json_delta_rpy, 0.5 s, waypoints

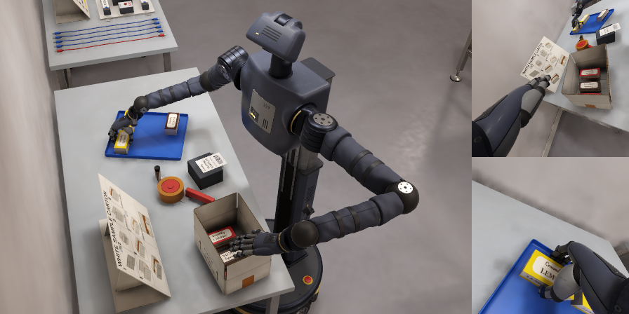R 401 -612 35, 6 8 -99, 78 -63 0, 52, tips 15 13 125, 21 80 125, 4 80 125, -13 80 121, -28 80 109. L 401 391 341, 0 0 -100, -50 87 0, 30, tips 55 -104 74, 27 -144 97, 4 -153 102, -17 -144 98, -40 -122 85. Base. Camera 1007 1023 1648, -43 -56 -71, -81 59 2

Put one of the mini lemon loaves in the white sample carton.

{"right": {"position": {"x": 0.1, "y": -0.1, "z": 0.1}, "rotation": {"roll": 0.3, "pitch": -0.2, "yaw": 0.0}, "grip": 0.36, "thumb": {"thumb_x": 0.5, "thumb_y": 14.5, "thumb_z": -1.6}, "index": {"index_x": 0.0, "index_y": -6.4, "index_z": -0.6}, "middle": {"middle_x": -0.1, "middle_y": -3.1, "middle_z": -0.6}, "ring": {"ring_x": 0.0, "ring_y": -3.6, "ring_z": 0.0}, "little": {"little_x": -0.1, "little_y": -2.7, "little_z": -0.1}}, "left": {"position": {"x": 0.0, "y": 0.0, "z": 0.4}, "rotation": {"roll": 0.5, "pitch": 0.0, "yaw": 0.0}, "thumb": {"thumb_x": 0.6, "thumb_y": -0.9, "thumb_z": 0.1}, "index": {"index_x": 0.1, "index_y": 0.0, "index_z": 0.1}, "middle": {"middle_x": -0.1, "middle_y": 1.1, "middle_z": 1.1}, "ring": {"ring_x": -0.3, "ring_y": -0.4, "ring_z": 0.3}, "little": {"little_x": 0.0, "little_y": -0.5, "little_z": -0.4}}}
